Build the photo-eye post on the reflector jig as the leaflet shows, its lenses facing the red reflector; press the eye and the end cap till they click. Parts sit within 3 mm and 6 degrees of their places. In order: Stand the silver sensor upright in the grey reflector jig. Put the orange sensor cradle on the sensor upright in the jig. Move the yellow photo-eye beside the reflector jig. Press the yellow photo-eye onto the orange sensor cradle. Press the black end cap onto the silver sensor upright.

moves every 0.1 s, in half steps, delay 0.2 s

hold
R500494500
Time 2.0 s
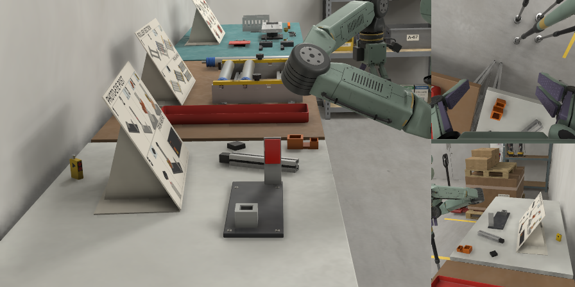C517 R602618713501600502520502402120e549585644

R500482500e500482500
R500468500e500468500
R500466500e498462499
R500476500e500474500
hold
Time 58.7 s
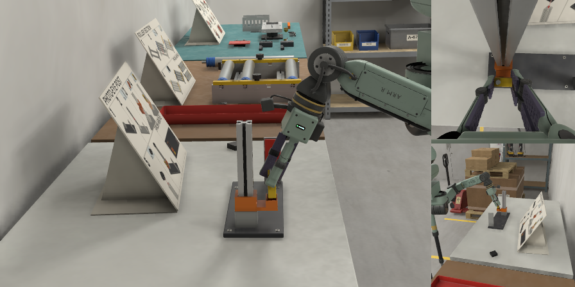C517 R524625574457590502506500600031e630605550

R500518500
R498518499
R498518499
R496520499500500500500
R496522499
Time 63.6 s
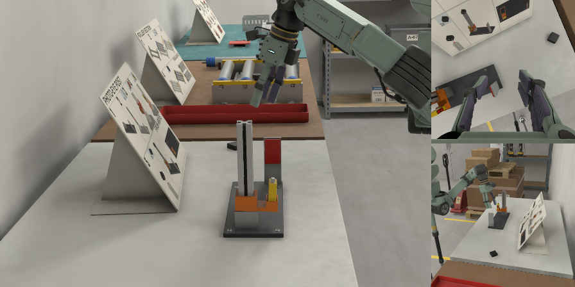C517 R522600649469594514549503587061e582574569

R481518615501518498500e417496572
R482524609501520498500e413520572
R481532607501520498500e416528575
R479544604502518499500e431522573
R480552600502518501500e445518568
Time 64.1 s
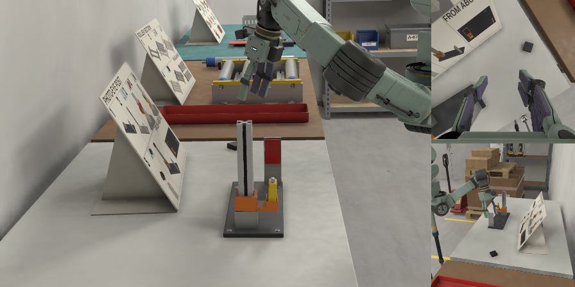C517 R518605679475595518564502577061e558577589

R481562590502520501500
R481576582502520501500
R483586564502518501500
R487590548502518501500
R491578529502514499500
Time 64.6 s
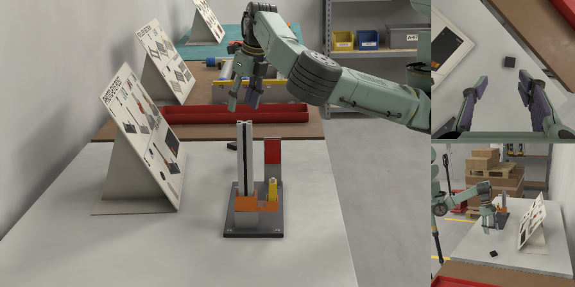C517 R512624704480595523577501564061e545584605

R495558513502510501500
R497532503
R500512500502502501500
hold
hold
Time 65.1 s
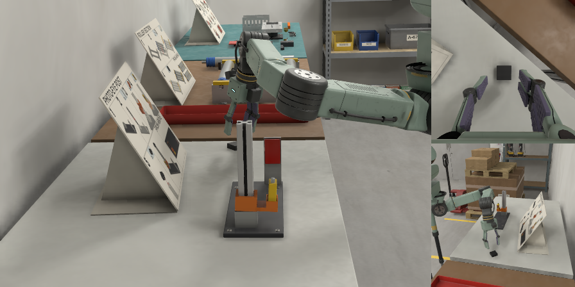C517 R511637709482595525582500558061e542591606

R497512505
R495526511
R495536513
R493536511
R494532509
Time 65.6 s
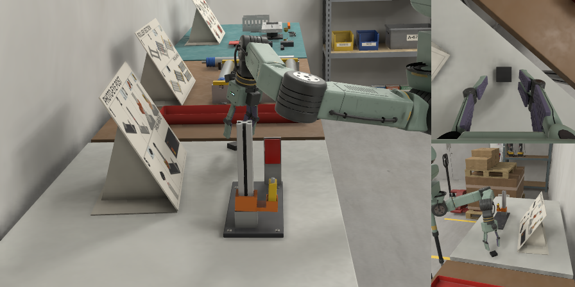C517 R510641711482595525582500558061e541593607

R496524507
R499514504
hold
hold
R500498500500500500463
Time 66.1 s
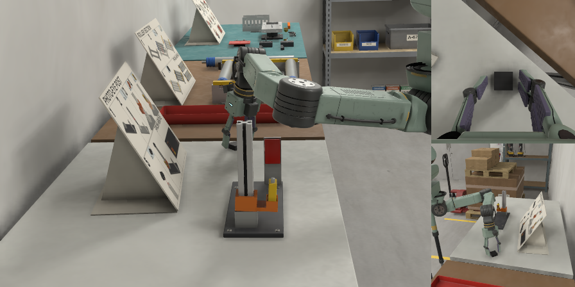C517 R509647712482595525582500558061e540596609

hold
hold
hold
hold
hold
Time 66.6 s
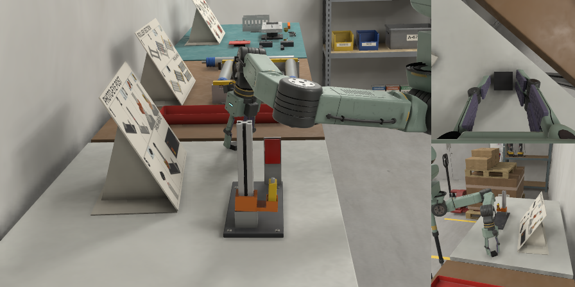C517 R509646712482595525582500558042e540596609

hold
hold
hold
hold
R499476498
